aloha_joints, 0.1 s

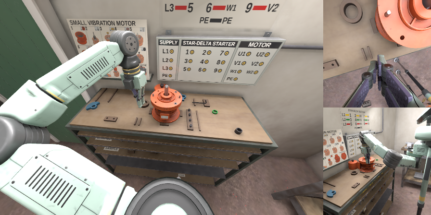R joints -83 107 67 107 62 104 -17, 607 172 162, -1 -7 -100, -25 -97 7, 1. Torso joints 619. Base. Head 9 43. Camera 238 13 494, 72 11 -68, 15 -99 0
[-1.456, 1.865, 1.169, 1.865, 1.087, 1.821, -0.292, 0.01, 0.619, 0.000, 0.000, 0.000, 0.153, 0.754]

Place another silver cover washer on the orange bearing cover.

[-1.327, 1.892, 1.198, 1.780, 1.037, 1.875, 0.028, 0.00, 0.618, 0.000, 0.000, 0.000, 0.152, 0.754]
